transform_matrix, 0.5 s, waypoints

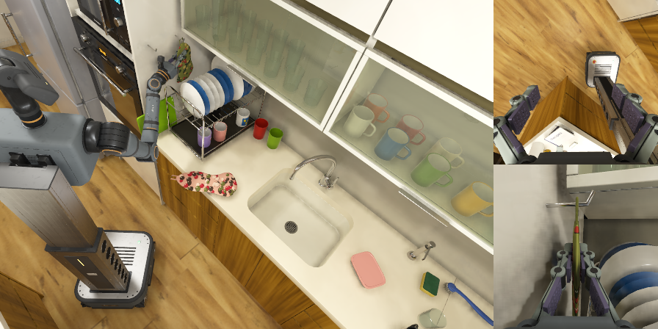R 699 -379 1370, 80 -49 33, -52 -85 0, 8. L 403 338 1271, 0 0 -100, 0 -100 0, 106. Camera -605 -552 2213, 60 -13 -79, -2 -99 15
right matrix: -0.282 -0.523 0.804 0.699 0.177 -0.852 -0.493 -0.379 0.943 0.003 0.332 1.370; gripper: 0.008
left matrix: 1.000 0.000 -0.002 0.403 0.000 -1.000 0.000 0.338 -0.002 0.000 -1.000 1.271; gripper: 0.106

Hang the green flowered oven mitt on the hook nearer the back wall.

right matrix: -0.280 -0.523 0.805 0.699 0.171 -0.852 -0.494 -0.379 0.945 -0.001 0.328 1.370; gripper: 0.029
left matrix: 1.000 0.000 0.000 0.403 0.000 -1.000 0.000 0.338 0.000 0.000 -1.000 1.271
